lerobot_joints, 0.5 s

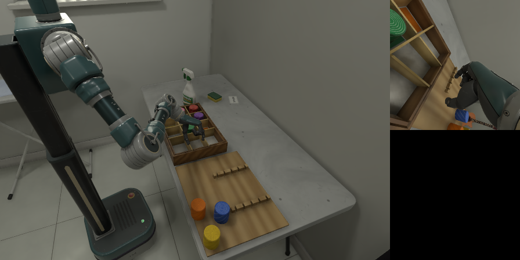R joints 19 44 -54 112 -6 -93 56, 446 -244 146, -8 -47 -88, 98 -21 2, 38, tips 15 10 124, 15 84 125, 6 43 74, -10 40 66, -22 39 60. Torso joints 833. Base. Camera 47 -879 815, 41 66 -63, 85 -53 0
{"j1.pos": 18.9, "j2.pos": 43.8, "j3.pos": -53.6, "j4.pos": 112.3, "j5.pos": -5.6, "j6.pos": -93.1, "j7.pos": 55.7, "grip.pos": 40, "thumb_x.pos": 14.8, "thumb_y.pos": 10.0, "thumb_z.pos": 124.4, "index_x.pos": 15.1, "index_y.pos": 83.6, "index_z.pos": 125.1, "middle_x.pos": 6.2, "middle_y.pos": 43.1, "middle_z.pos": 73.7, "ring_x.pos": -9.5, "ring_y.pos": 39.9, "ring_z.pos": 65.8, "little_x.pos": -21.5, "little_y.pos": 39.3, "little_z.pos": 59.6, "t1.pos": 832.9, "forward.pos": 0.0, "left.pos": 0.0, "turn_left.pos": 0.0}

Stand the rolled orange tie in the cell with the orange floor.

{"j1.pos": 6.5, "j2.pos": 58.1, "j3.pos": -43.2, "j4.pos": 115.6, "j5.pos": 1.3, "j6.pos": -92.6, "j7.pos": 69.0, "grip.pos": 40, "thumb_x.pos": 15.0, "thumb_y.pos": 9.8, "thumb_z.pos": 124.3, "index_x.pos": 15.1, "index_y.pos": 83.1, "index_z.pos": 125.1, "middle_x.pos": 6.2, "middle_y.pos": 43.1, "middle_z.pos": 73.8, "ring_x.pos": -9.5, "ring_y.pos": 39.9, "ring_z.pos": 65.9, "little_x.pos": -21.4, "little_y.pos": 39.3, "little_z.pos": 59.7, "t1.pos": 832.7, "forward.pos": 0.0, "left.pos": 0.1, "turn_left.pos": 0.0}
